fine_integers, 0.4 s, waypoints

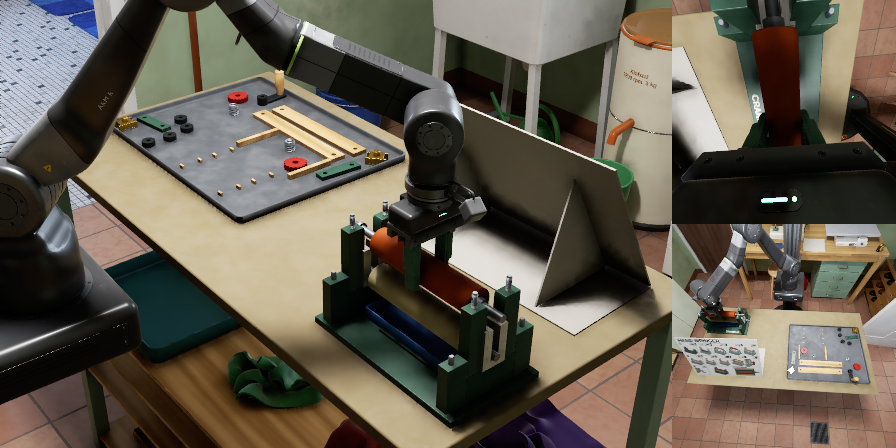R 470 -438 134, 0 0 -100, -100 -3 0, 43. Base. Camera -288 -1275 890, 50 70 -51, 81 -59 -1
46998,-43795,13367,22522,-21836,-19,4346,0,0,0

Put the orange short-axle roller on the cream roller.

46968,-43584,13469,22589,-21793,-15,3346,0,14,2
